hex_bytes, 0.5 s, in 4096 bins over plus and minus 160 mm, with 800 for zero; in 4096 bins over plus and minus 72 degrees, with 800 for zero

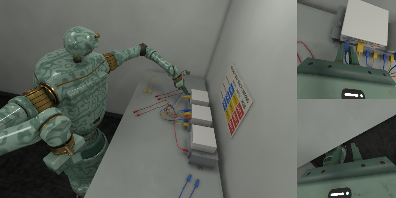R -204 541 287, 15 98 -8, -46 0 -89, 30. L 338 681 1008, 63 77 -14, -19 -3 -98, 15. Base. Camera 793, 4 60 80, 100 -7 0

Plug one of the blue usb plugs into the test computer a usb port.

800800800800800800BAD8657FF85C800800800FFF7FC7FF801
